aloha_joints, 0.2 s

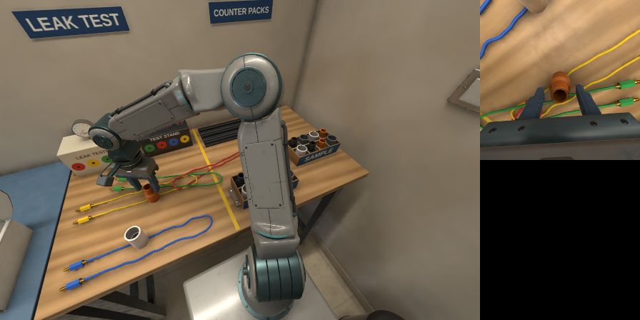R joints -159 -30 -110 108 -31 65 92, 439 237 63, -1 0 -100, 52 85 -1, 53. Torso joints 385. Base. Head -26 46. Camera -4 115 548, 63 -30 -72, -43 -90 0
[-2.770, -0.525, -1.920, 1.883, -0.545, 1.134, 1.606, 0.48, 0.385, 0.000, 0.000, 0.000, -0.449, 0.800]

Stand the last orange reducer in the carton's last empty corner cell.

[-2.770, -0.524, -1.919, 1.881, -0.543, 1.137, 1.605, 0.11, 0.385, 0.000, 0.000, 0.000, -0.451, 0.800]
